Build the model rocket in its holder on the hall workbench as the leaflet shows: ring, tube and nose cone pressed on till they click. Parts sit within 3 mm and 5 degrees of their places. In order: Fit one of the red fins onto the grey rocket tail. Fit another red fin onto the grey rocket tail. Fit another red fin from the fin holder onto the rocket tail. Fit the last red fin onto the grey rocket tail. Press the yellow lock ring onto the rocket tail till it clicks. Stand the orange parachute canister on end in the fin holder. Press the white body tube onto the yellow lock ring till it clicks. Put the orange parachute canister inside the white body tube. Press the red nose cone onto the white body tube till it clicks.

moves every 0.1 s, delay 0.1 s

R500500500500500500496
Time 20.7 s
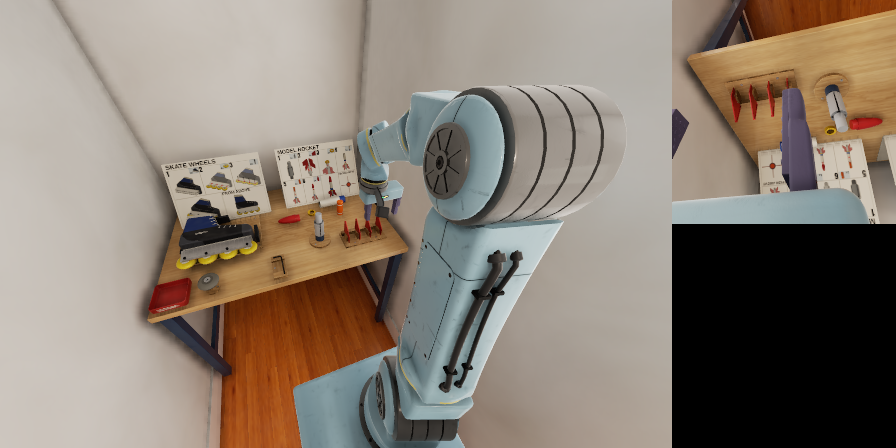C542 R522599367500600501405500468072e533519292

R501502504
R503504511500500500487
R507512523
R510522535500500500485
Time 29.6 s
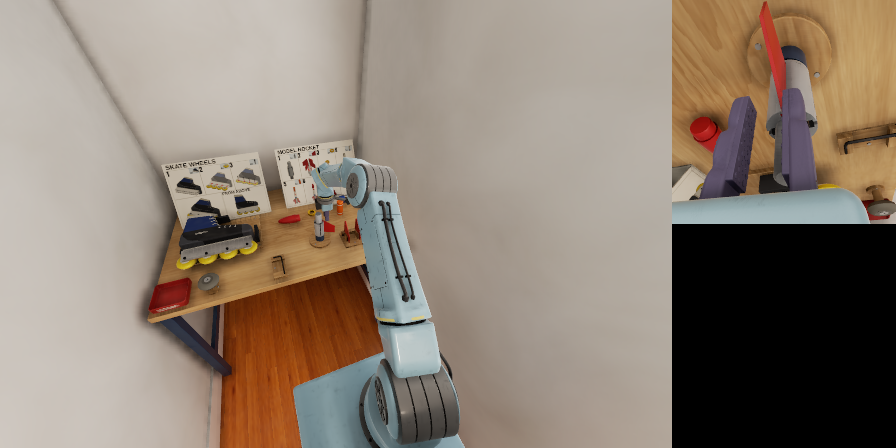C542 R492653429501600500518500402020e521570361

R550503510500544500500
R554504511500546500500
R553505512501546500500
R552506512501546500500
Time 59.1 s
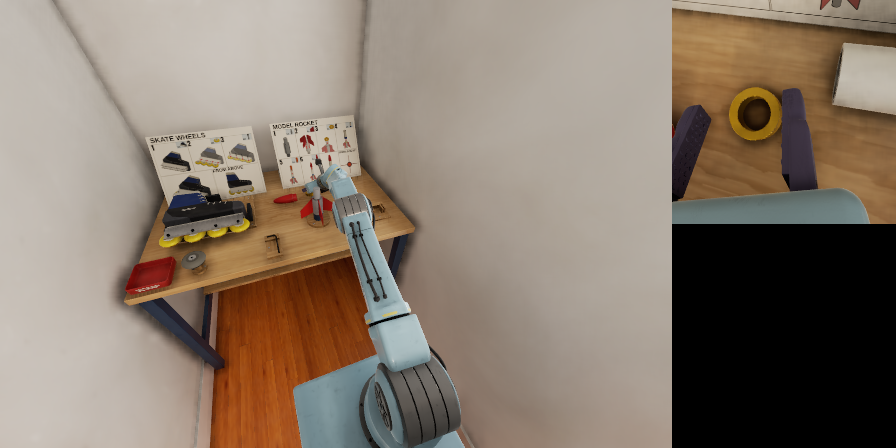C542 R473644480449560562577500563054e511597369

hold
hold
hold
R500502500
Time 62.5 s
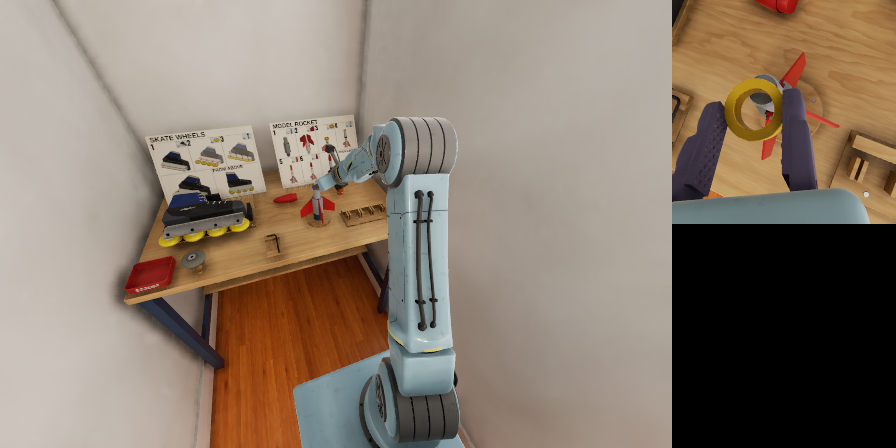C542 R487608428440560553566500575040e530537332

hold
R500500501
R494502506
R488504512
R490505510
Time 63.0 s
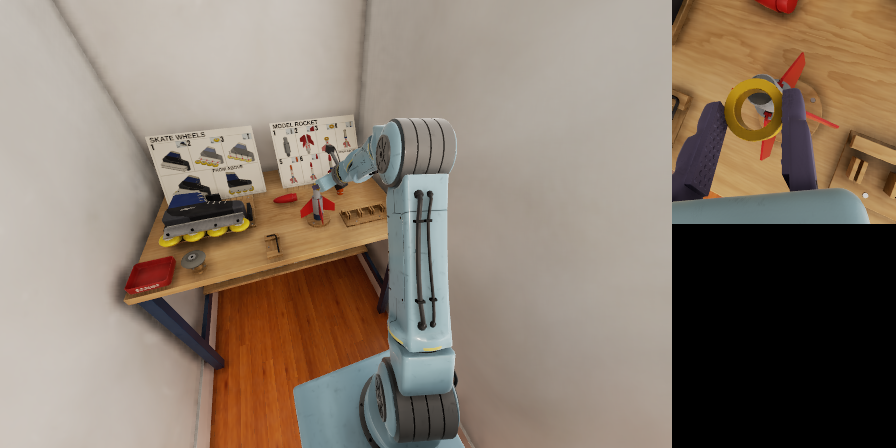C542 R487609429440560553566500575040e529538333

R497505503
R500505500
R500507500
R500505500
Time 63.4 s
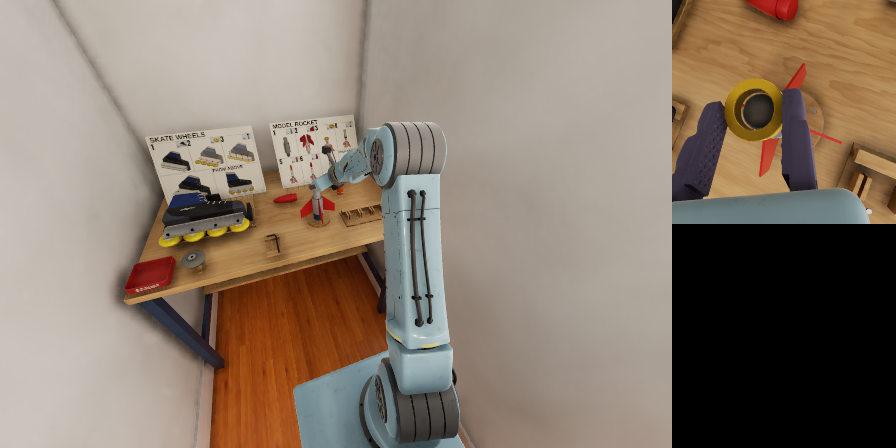C542 R484611432440560553566500575040e528540336

hold
hold
R500509500
R500518500
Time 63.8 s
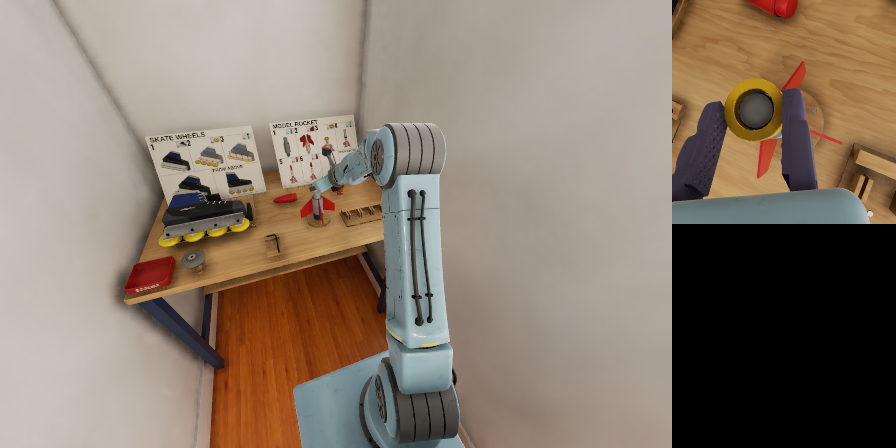C542 R484612432440560553566500575040e528540336

R500523500
R500522500
R500519500
R500513500
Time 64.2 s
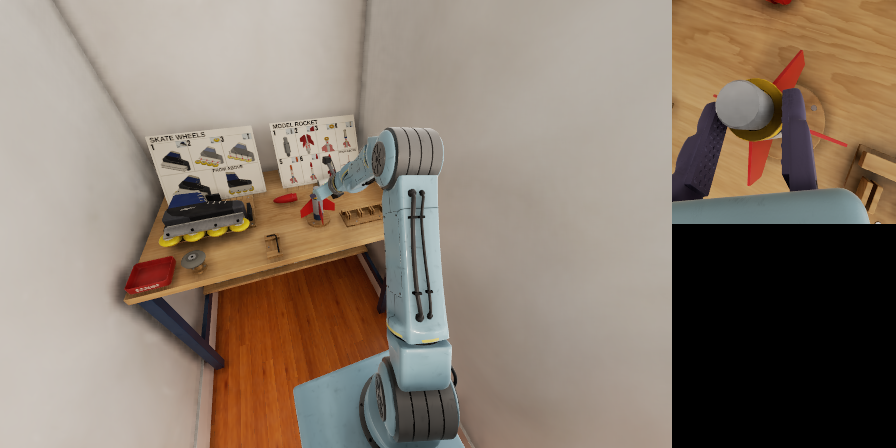C542 R484621432440560553566500575040e530543340

R500514500
R500512500
R500507500
R499503500
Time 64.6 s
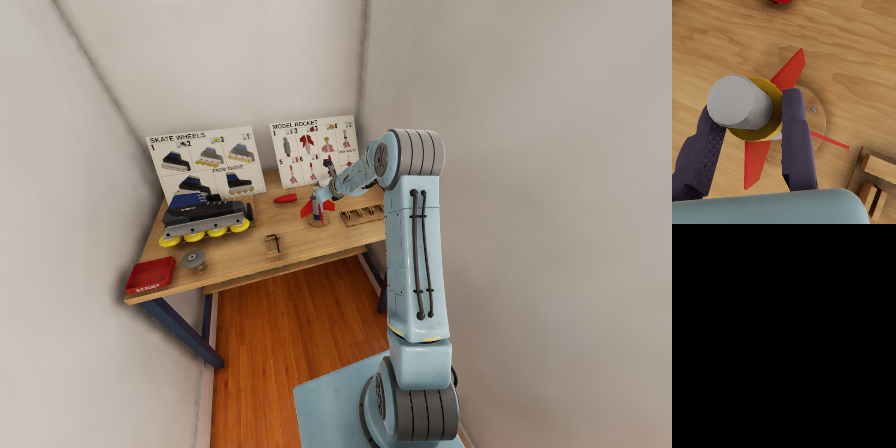C542 R484622432439558553566501575040e531544341

R500502500
R500502500
hold
hold
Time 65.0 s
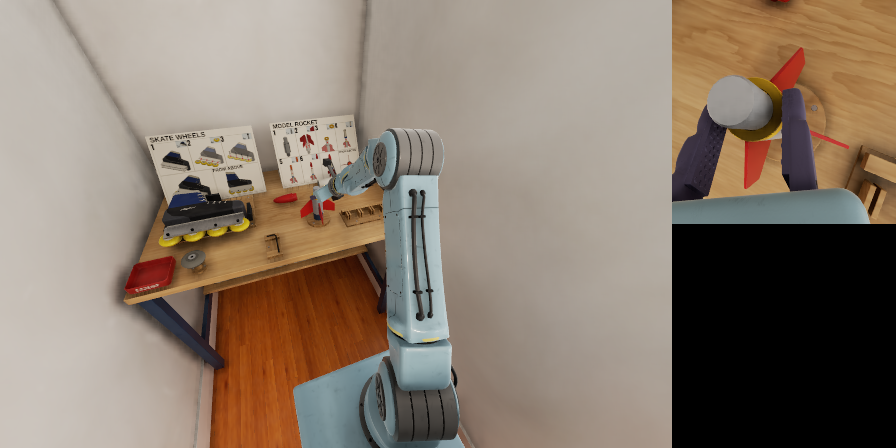C542 R484622432439559553566500575040e530544341

R500500500500500500500
hold
hold
hold
R500500500500500500514
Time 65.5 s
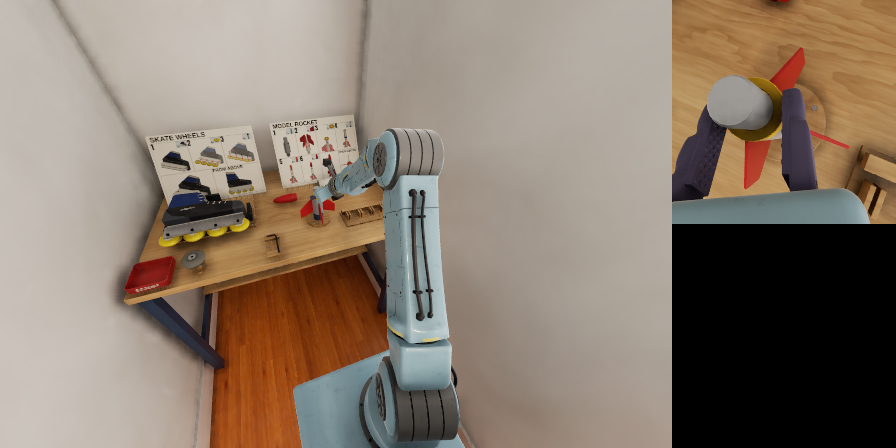C542 R484622432439559553566500575040e530544341

hold
hold
hold
hold
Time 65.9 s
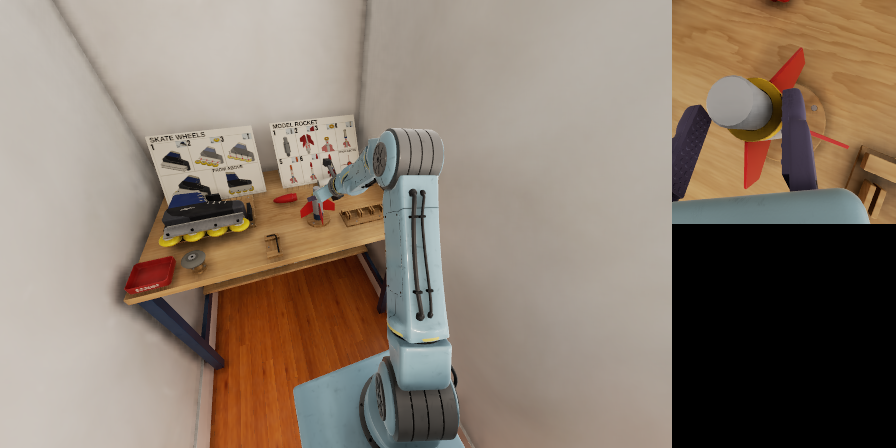C542 R484622432439559553566500575054e530544341

hold
R501501501
R504500501500500499500
R511493496500500499497
R519487491500500500496
R529489496
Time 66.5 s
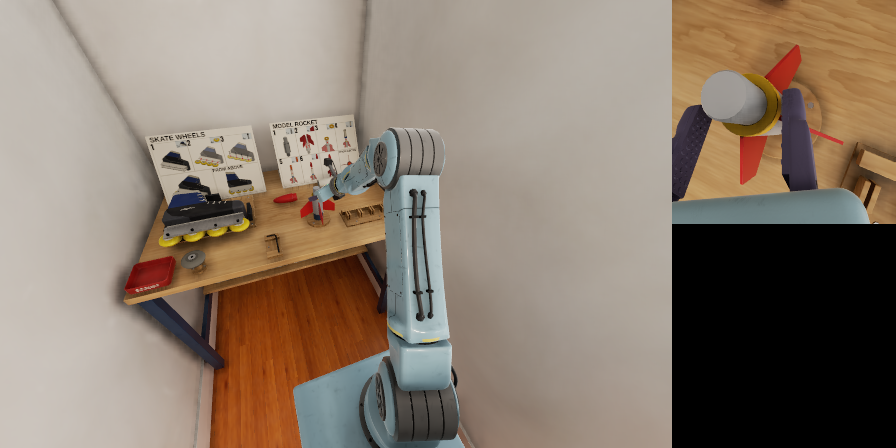C542 R486621431440560553566500575052e531543339

R535497509500501500497
R534505529501504501500
R531511545502506502500
R528516555503508502500
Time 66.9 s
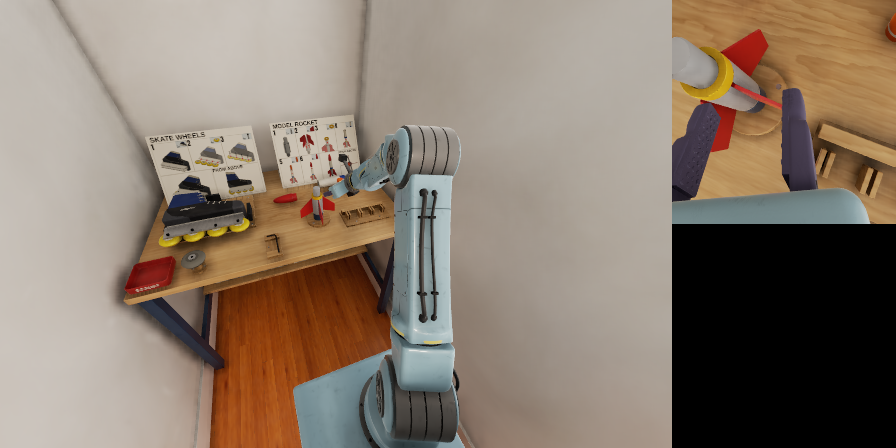C542 R500618436441559555568500573047e536543340

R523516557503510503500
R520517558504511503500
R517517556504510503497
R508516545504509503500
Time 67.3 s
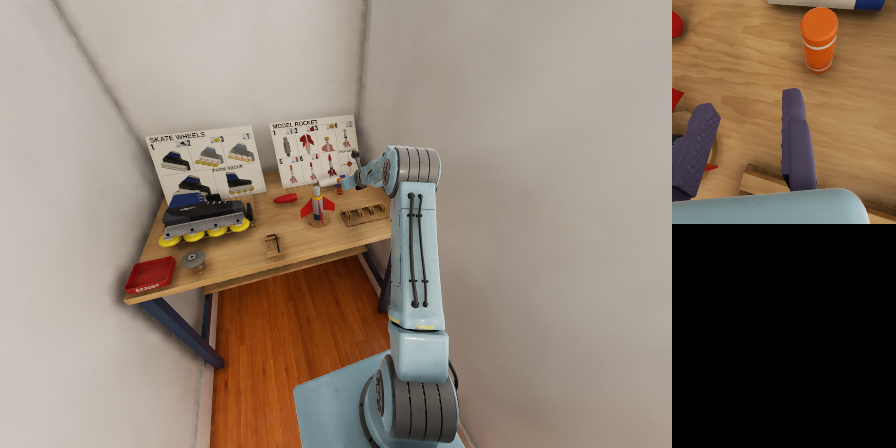C542 R511625460447554565577500564047e538559355

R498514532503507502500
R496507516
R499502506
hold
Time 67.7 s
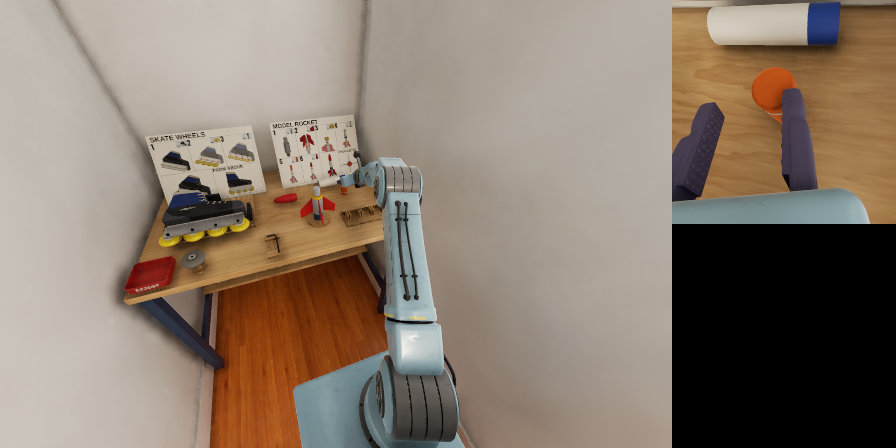C542 R512631474452551571583500556044e536573363

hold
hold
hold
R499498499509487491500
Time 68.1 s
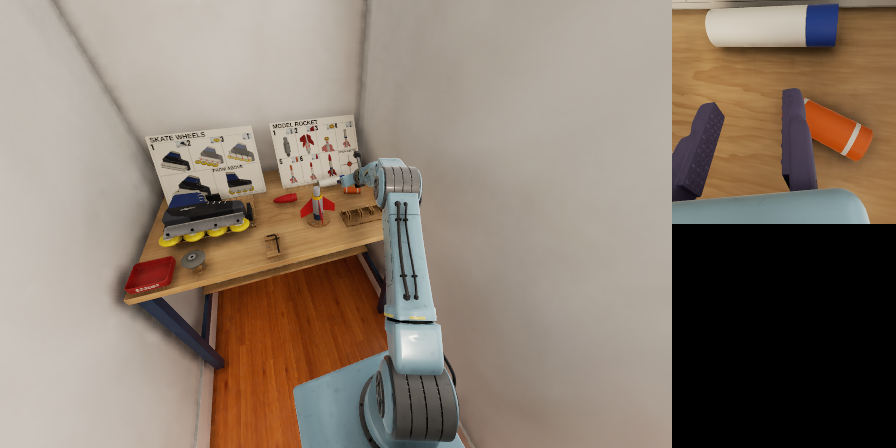C542 R512631474452550572583500556044e536573363

R499497498517474481500
R503498497520470477500
R502499495520469477500
R503502495520469477500
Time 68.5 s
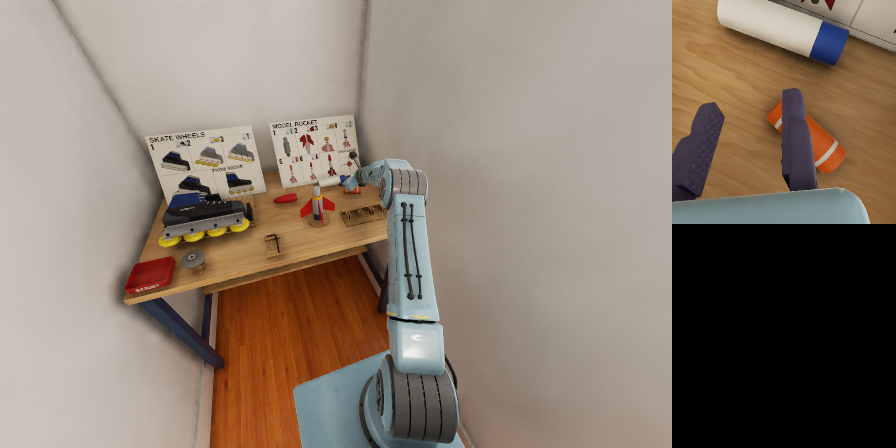C542 R512630473442548566560470574044e541575364

R504503494521469476500
R505504493520470477500
R505503494520469477500
R506504494520469476500
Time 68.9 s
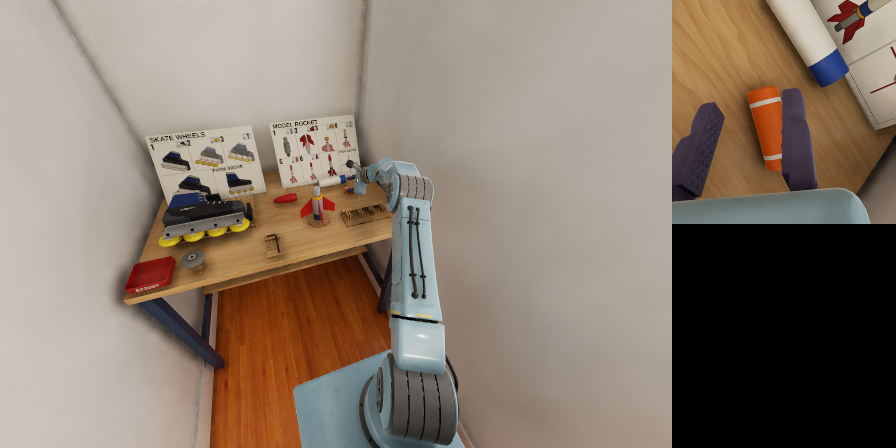C542 R514631471433552553507434574044e546580366

R506504494520469477500
R506504494520469477500
R506505495520470477500
R506504495520469477500
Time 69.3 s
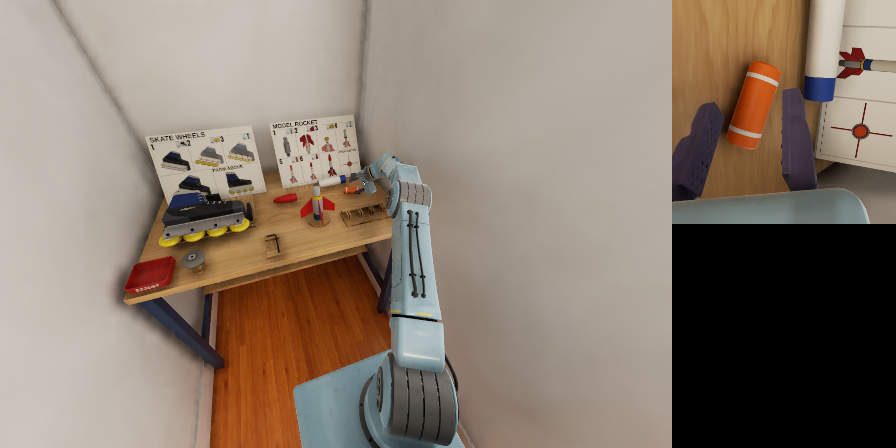C542 R517633468433563539451423541044e547587368

R508504495520469476500
R508504496521469476500
R508503497521469477500
R509504498520470477500
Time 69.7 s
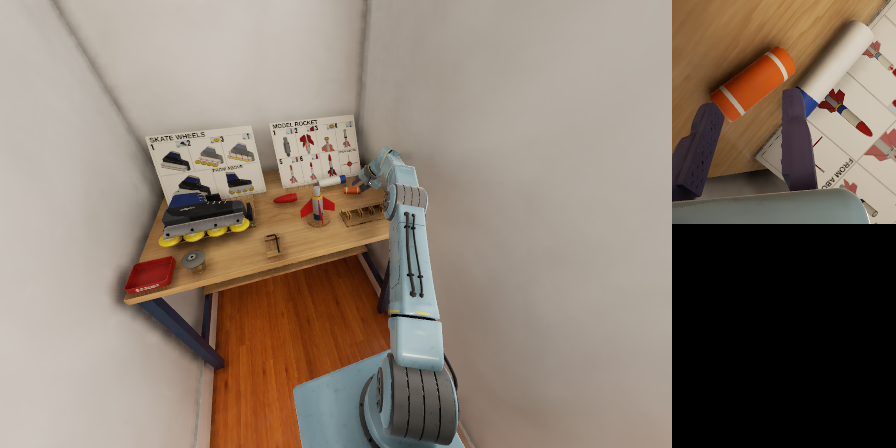C542 R520634466442575531419442488044e545589369

R509504497520470476500
R508505497520469476500
R507506498520469476500
R507507499520470477500
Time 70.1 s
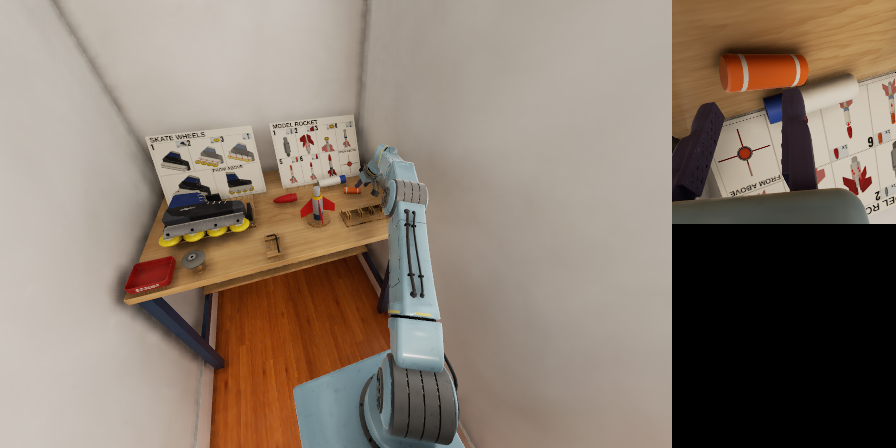C542 R524636465456584532423484438044e544584368

R506508499520470477500
R506511501520470477500
R505513503520471478500
R503515506517475481500
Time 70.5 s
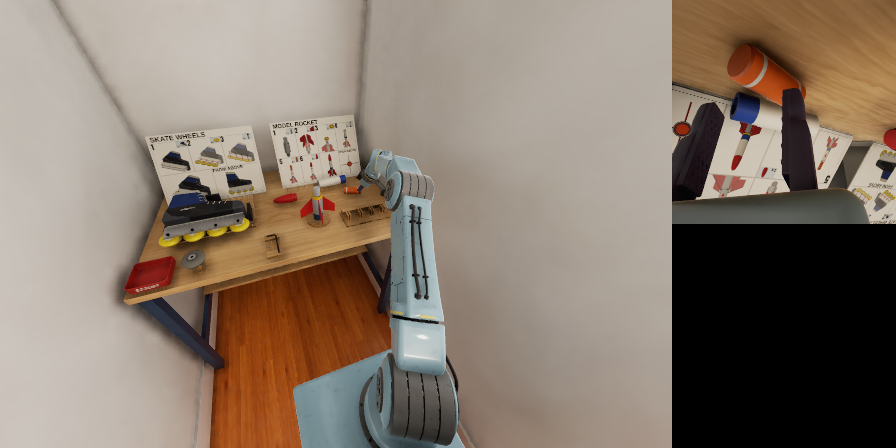C542 R527640465470586542461529412044e545577365

R501515508513480485500
R500510506507489491500
hold
hold
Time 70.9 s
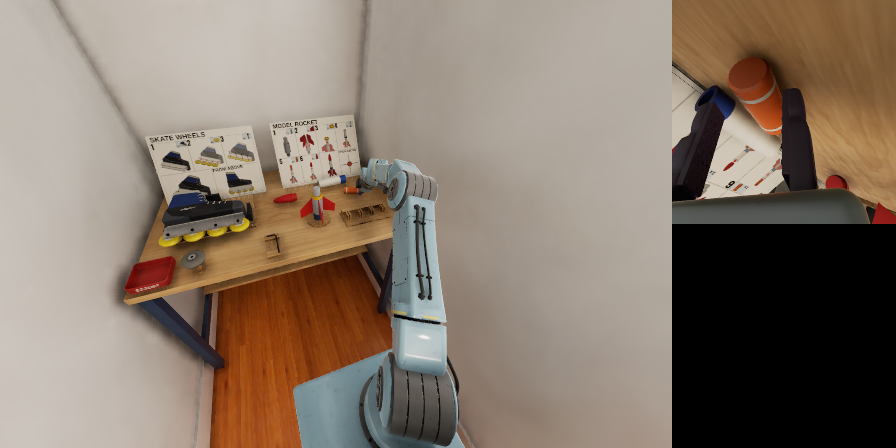C542 R527646467476583551497551414044e546578365

R501500500
hold
hold
R497507508
R495512515500501500460
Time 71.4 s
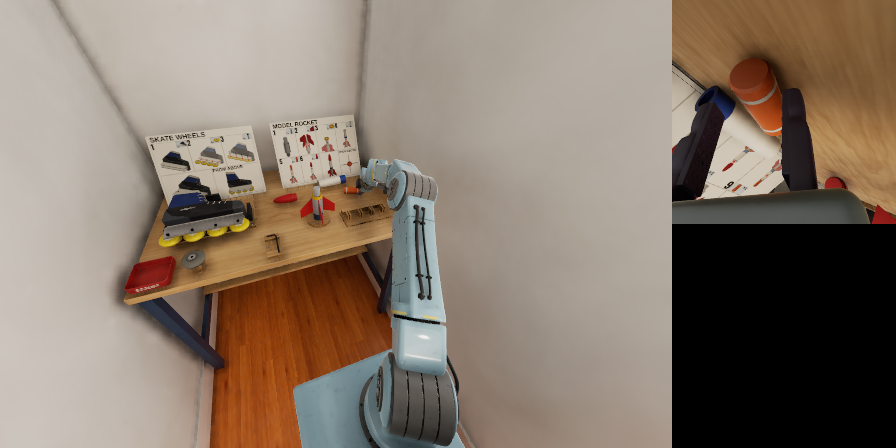C542 R527646468476583551497552414044e546578365

R496510511500501500460
R498502503500501500460
R500499500500500500465
hold
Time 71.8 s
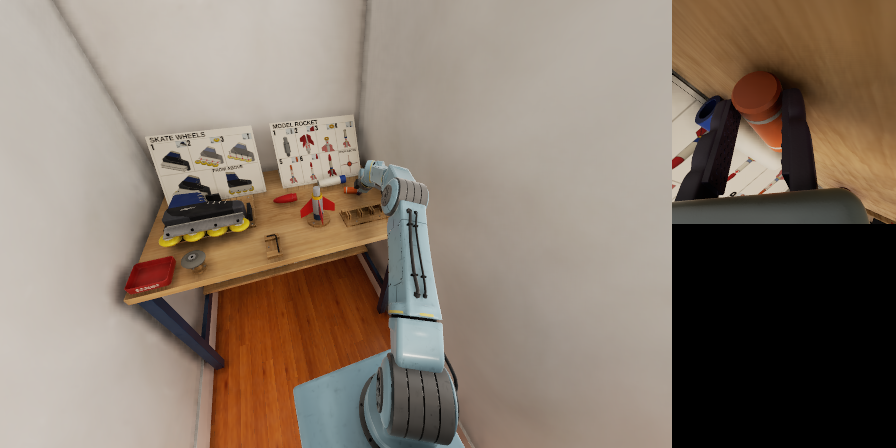C542 R526649472477583551496551414031e544584368

hold
R500500500
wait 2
R502489499503497496500
R504479496507494491500
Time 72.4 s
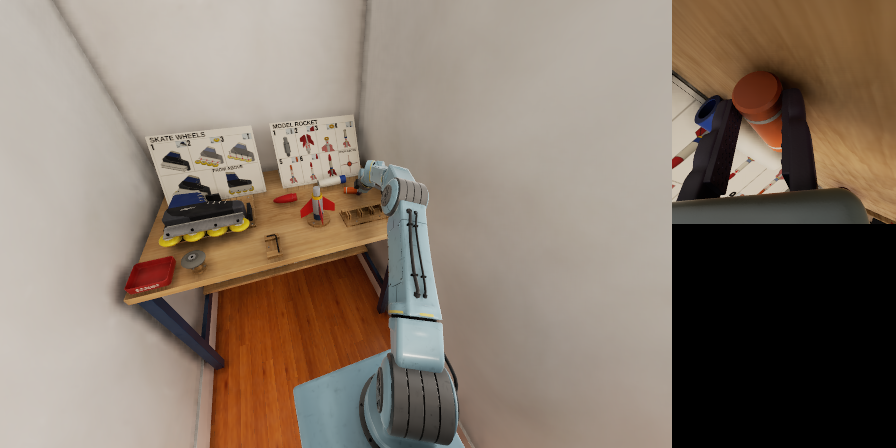C542 R526649472477583551496551414030e544584368

R508476487510490486500
R513479478512487482500
R516480473513486480500
R518480468514484478500
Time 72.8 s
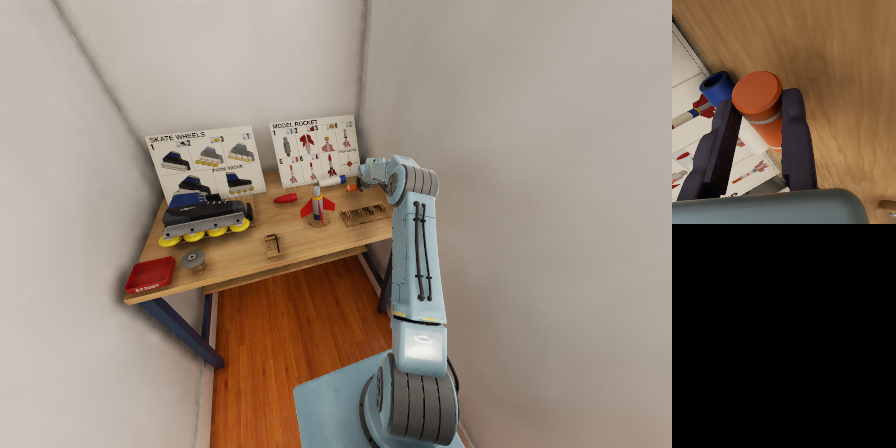C542 R530640466485579560519562424030e545570361

R520480463514484477500
R522478459515483476500
R522478456517481474500
R523481455518480473500e489468467
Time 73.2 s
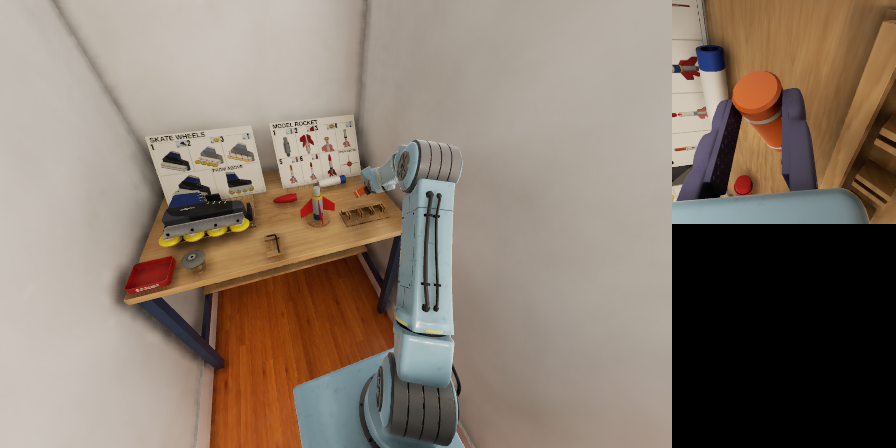C542 R538631451495567574557563447030e544550346

R522486456517481473500e494477473
R522492458517481473500e497485482
R518501464517481474500e501495494
R516510469517482475500e507505506
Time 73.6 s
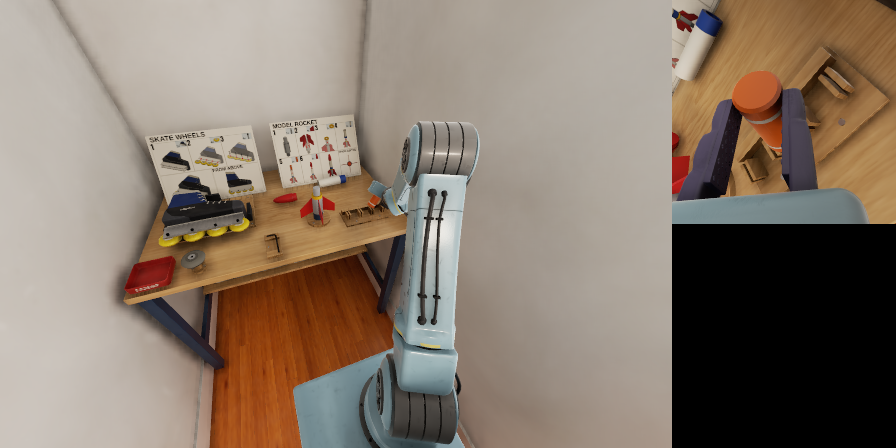C542 R548624431494547588590541484030e541539334

R511518477516483476500
R507522486515484477500
R503522494511489484500
R501516499505495494500
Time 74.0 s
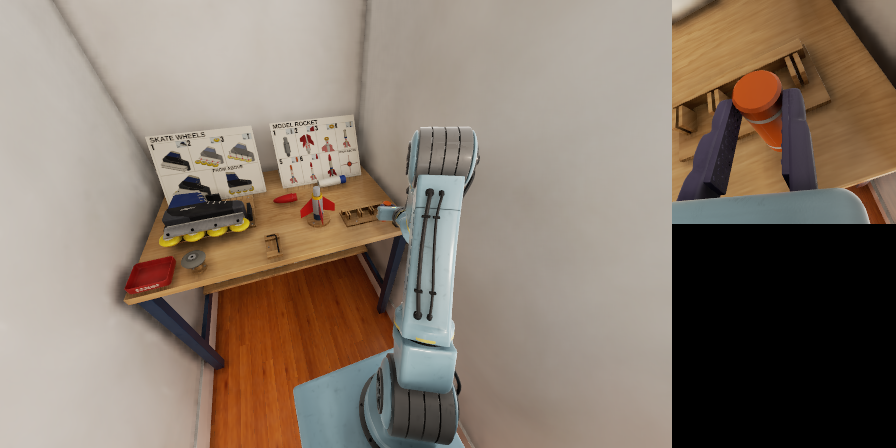C542 R553631420484529595599506515030e544543340

R500508501
R500504501
R500501500
hold
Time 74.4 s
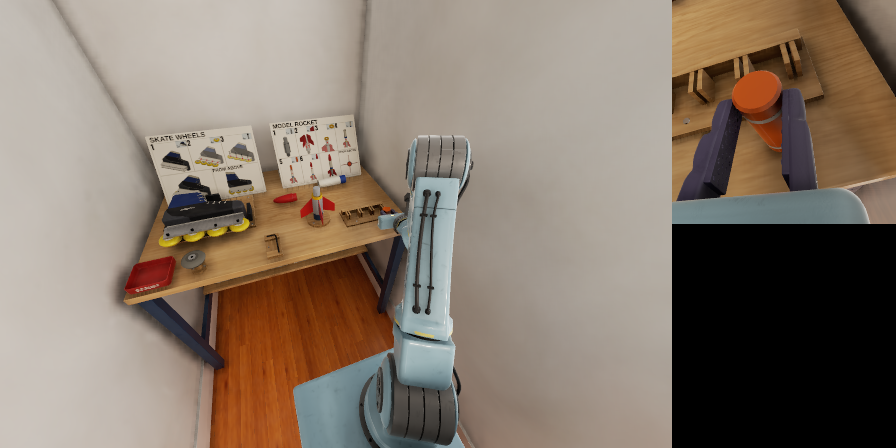C542 R553635420482525595598500519030e546548344

hold
hold
R500501500500500500514
R500502500
hold
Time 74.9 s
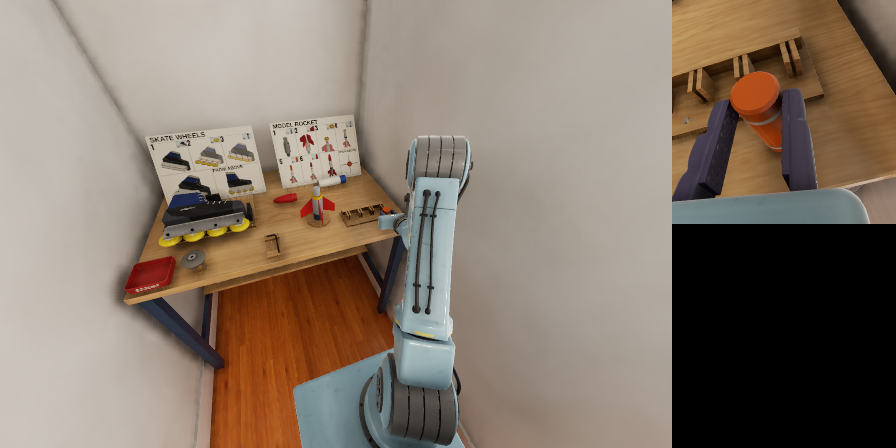C542 R553636420482525595598500519038e546548344

hold
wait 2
R502500499
R504500497500500500497
R506498489
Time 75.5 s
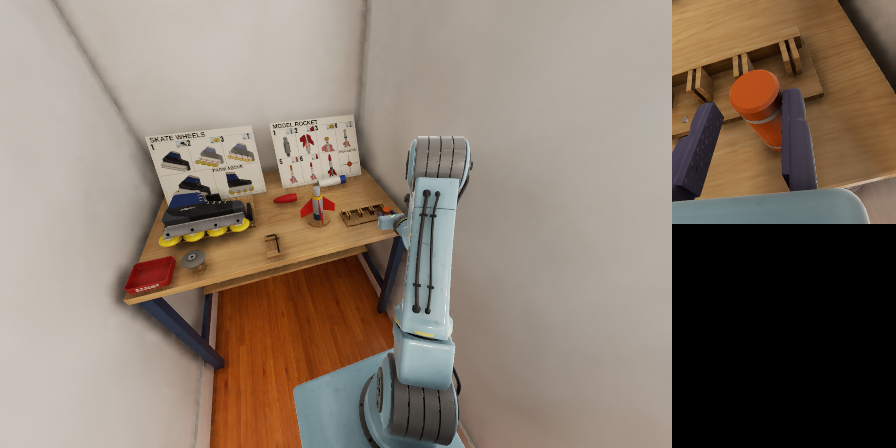C542 R553636420482525595598500519044e546548344

R506494483500500500492
R503482490
R497470504500500500493
R486468520500499500500
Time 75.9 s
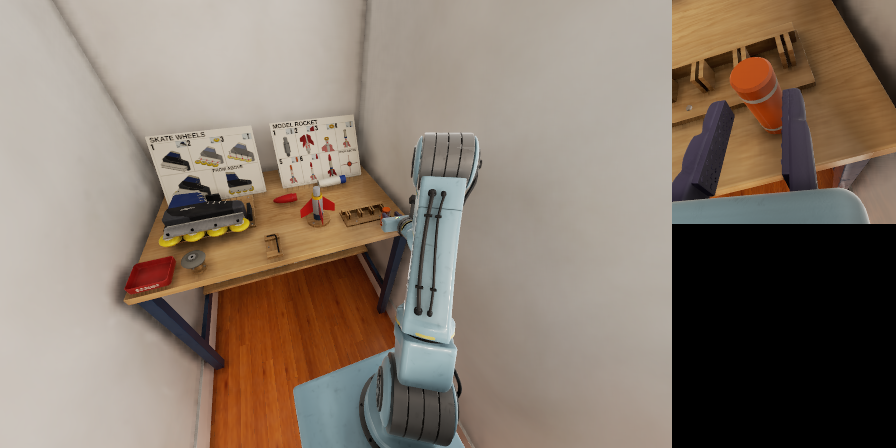C542 R555632415482525595598500519036e547544340

R476472532500498500491
R468483542500498500500e482501503
R463493546500498500490e482510513
R459501549500498500500e480517520
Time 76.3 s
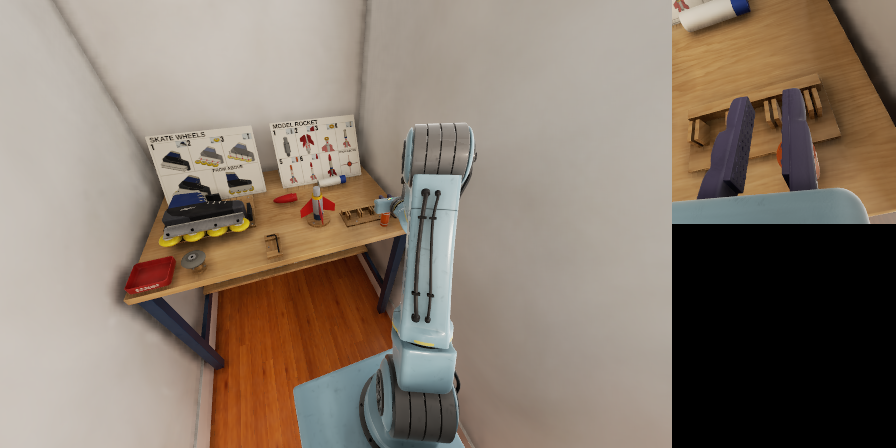C542 R546620428480525595598500521021e540541337

R459505547500497500493
R459508547500497500500
R459509547500497500493
R458510548500497500500
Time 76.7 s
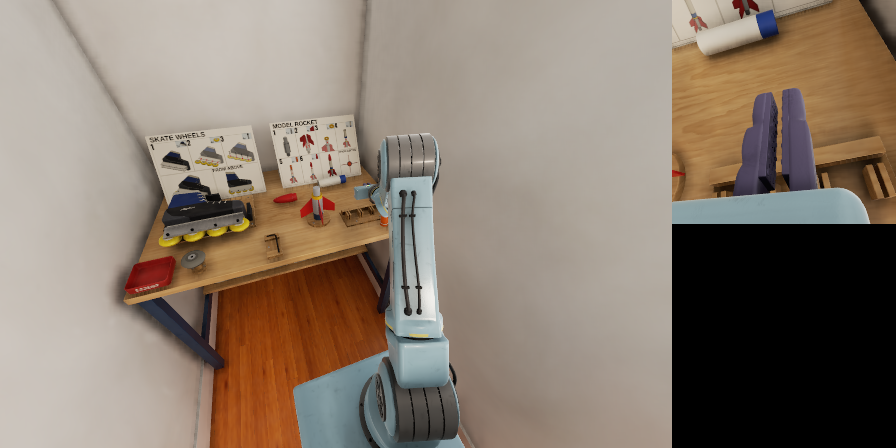C542 R529622448476525594597500525005e531549346

R460511547501497500500
R460512546501497500500e487537525
R460512546500496500500
R463512543500496500500
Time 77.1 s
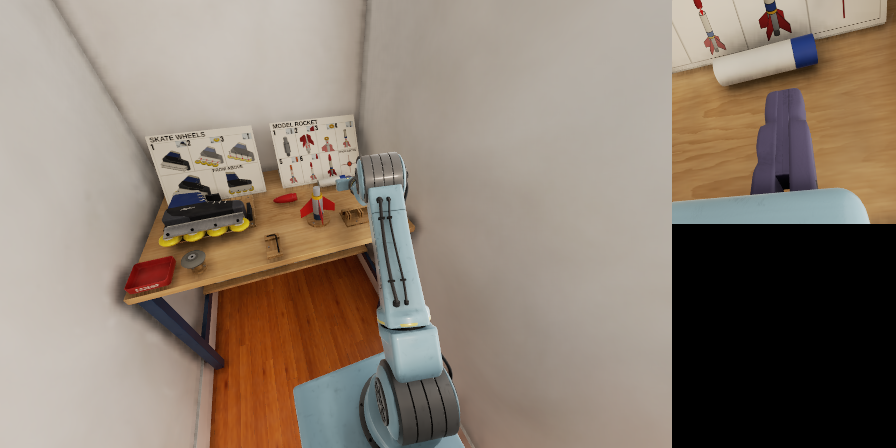C542 R511626469471525593596500529000e523564357

R464512540500497500500
R470511534500497500500e489545518
R477509526501497501500e493539513
R482509520501497501500
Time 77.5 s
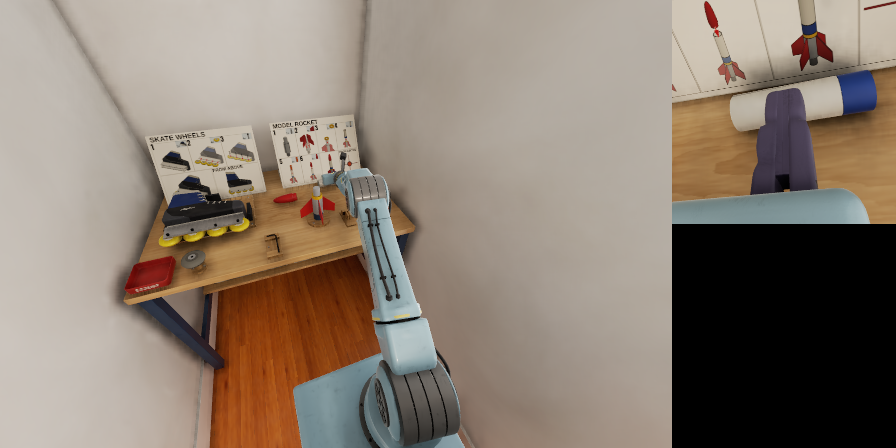C542 R496630486467525591594501534000e519583366

R484509518500497500500
R486510517500498500500e499540511
R489512513500498500500e496539508
R492514509500497500500
